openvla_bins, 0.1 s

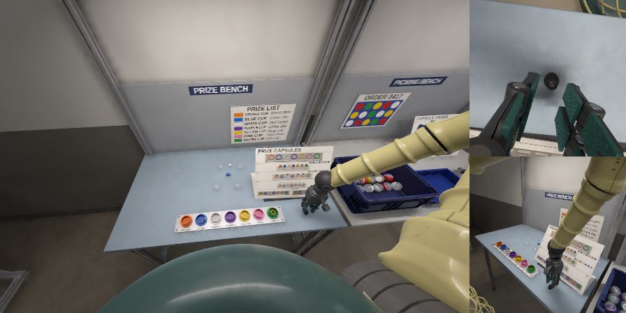R 389 266 829, 0 71 71, -100 -5 6, 31. Base. Camera 826, 0 -70 -72

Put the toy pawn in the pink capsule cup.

128 129 129 128 128 128 71 128 128 128
